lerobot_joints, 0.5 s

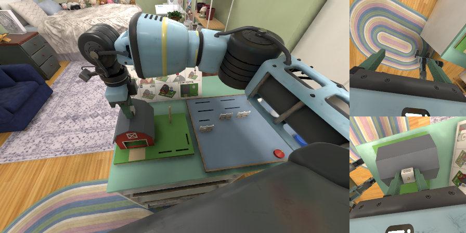R joints 126 4 -90 76 -83 93 -8, 526 33 159, 0 -1 -100, 98 -18 0, 34. L joints 150 78 -105 119 103 -100 41, 403 397 205, 0 0 -100, 0 -100 0, 110. Torso joints 380. Base. Head -18 50. Camera 197 -24 477, 61 -20 -77, -31 -95 0
{"right_j1.pos": 126.1, "right_j2.pos": 4.4, "right_j3.pos": -90.1, "right_j4.pos": 75.9, "right_j5.pos": -83.4, "right_j6.pos": 92.6, "right_j7.pos": -8.1, "right_grip.pos": 31, "left_j1.pos": 149.6, "left_j2.pos": 78.2, "left_j3.pos": -105.0, "left_j4.pos": 118.6, "left_j5.pos": 102.7, "left_j6.pos": -100.1, "left_j7.pos": 40.8, "left_grip.pos": 100, "t1.pos": 379.5, "forward.pos": 0.0, "left.pos": 0.0, "turn_left.pos": 0.0, "pan.pos": -18.0, "tilt.pos": 49.9}

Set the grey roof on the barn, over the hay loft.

{"right_j1.pos": 128.5, "right_j2.pos": 5.4, "right_j3.pos": -88.4, "right_j4.pos": 76.4, "right_j5.pos": -81.6, "right_j6.pos": 95.0, "right_j7.pos": -7.2, "right_grip.pos": 31, "left_j1.pos": 149.6, "left_j2.pos": 78.2, "left_j3.pos": -105.0, "left_j4.pos": 118.6, "left_j5.pos": 102.7, "left_j6.pos": -100.1, "left_j7.pos": 40.8, "left_grip.pos": 100, "t1.pos": 379.5, "forward.pos": -0.1, "left.pos": -0.1, "turn_left.pos": 0.0, "pan.pos": -18.0, "tilt.pos": 49.9}
